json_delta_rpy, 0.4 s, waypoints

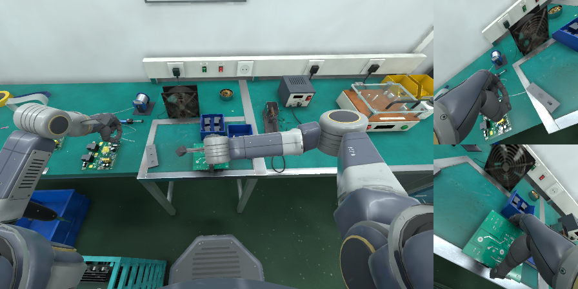R 464 6 31, 0 0 -100, 100 3 0, 96, tips 15 -20 119, 21 114 119, 4 111 123, -12 112 119, -28 106 101. L 487 327 133, 0 -9 -100, -100 -1 0, 0, tips 18 -40 107, 19 -50 108, 7 -45 64, -10 -42 57, -22 -41 52. Base. Head -2 54. Camera 106 -2 606, 58 -2 -81, -4 -100 0

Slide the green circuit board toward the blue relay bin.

{"right": {"position": {"x": -0.2, "y": -1.1, "z": -12.5}, "rotation": {"roll": 0.0, "pitch": 0.0, "yaw": -0.1}, "thumb": {"thumb_x": -0.5, "thumb_y": 1.3, "thumb_z": 0.0}, "index": {"index_x": 0.0, "index_y": -0.5, "index_z": 0.5}, "middle": {"middle_x": 0.0, "middle_y": -0.5, "middle_z": 0.5}, "ring": {"ring_x": 0.0, "ring_y": -1.0, "ring_z": 0.6}, "little": {"little_x": 0.0, "little_y": -0.1, "little_z": 0.1}}, "left": {"position": {"x": 0.1, "y": 0.3, "z": -0.2}, "thumb": {"thumb_x": 0.9, "thumb_y": -5.0, "thumb_z": -2.5}, "index": {"index_x": 0.6, "index_y": 4.1, "index_z": -2.6}, "middle": {"middle_x": 0.0, "middle_y": 0.0, "middle_z": 0.4}, "ring": {"ring_x": -0.5, "ring_y": 0.5, "ring_z": 0.3}, "little": {"little_x": 0.4, "little_y": 0.1, "little_z": 0.4}}, "base": {"forward": -0.1, "left": 0.0, "turn_left": 0.0}}
